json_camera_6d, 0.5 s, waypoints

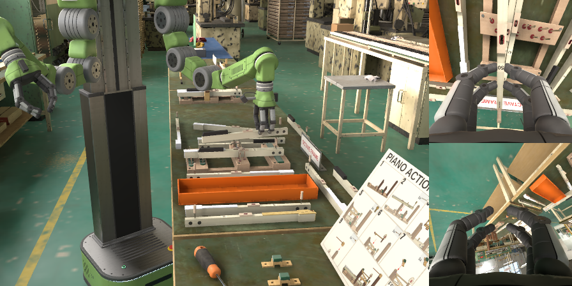R -481 -96 1223, 50 86 1, 73 -44 52, 22, tips 18 -19 146, 18 19 146, -18 19 146, -18 -19 146. L 182 -49 1595, 3 94 34, -22 -32 92, 6, tips 18 11 145, 18 -11 146, -18 -11 145, -18 11 145. Base. Camera 634, 0 -94 -34
{"right": {"position": [-0.481, -0.096, 1.223], "rotation": [-0.455, 0.252, 0.854, 0.734, -0.436, 0.520], "gripper": 0.022, "thumb": [0.018, -0.019, 0.146], "index": [0.018, 0.019, 0.146], "middle": [-0.018, 0.019, 0.146], "ring": [-0.018, -0.019, 0.146]}, "left": {"position": [0.182, -0.049, 1.595], "rotation": [-0.976, 0.097, -0.197, -0.218, -0.324, 0.921], "gripper": 0.006, "thumb": [0.018, 0.011, 0.145], "index": [0.018, -0.011, 0.146], "middle": [-0.018, -0.011, 0.145], "ring": [-0.018, 0.011, 0.145]}, "base": [0.000, 0.000, 0.000]}

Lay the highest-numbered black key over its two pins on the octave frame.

{"right": {"position": [-0.481, -0.096, 1.223], "rotation": [-0.456, 0.253, 0.854, 0.734, -0.436, 0.521], "gripper": 0.022, "thumb": [0.018, -0.019, 0.146], "index": [0.018, 0.019, 0.147], "middle": [-0.018, 0.019, 0.147], "ring": [-0.018, -0.018, 0.147]}, "left": {"position": [0.170, -0.015, 1.583], "rotation": [-0.993, 0.067, -0.095, -0.112, -0.324, 0.939], "gripper": 0.000, "thumb": [0.018, -0.015, 0.130], "index": [0.018, 0.027, 0.120], "middle": [-0.018, 0.026, 0.121], "ring": [-0.018, -0.024, 0.123]}, "base": [0.000, 0.000, 0.000]}
